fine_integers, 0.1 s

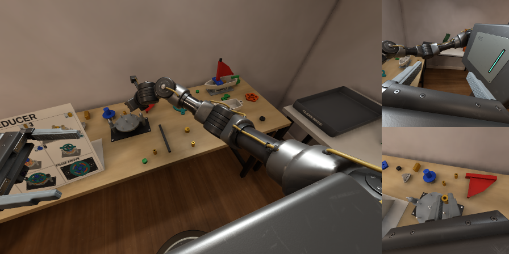R 760 34 134, 65 38 -66, 51 -86 0, 15. L 335 144 369, -17 -97 -15, -98 18 -5, 110. Base. Camera 124 -27 618, 62 -23 -75, -35 -94 0
75975,3410,13368,-25878,-7079,-11697,1482,33549,14440,36906,11513,-14442,10548,11000,0,0,0

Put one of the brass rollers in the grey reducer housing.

77139,6201,12039,-25833,-7040,-11792,12,33522,14425,36927,11509,-14441,10549,11000,0,-1,0
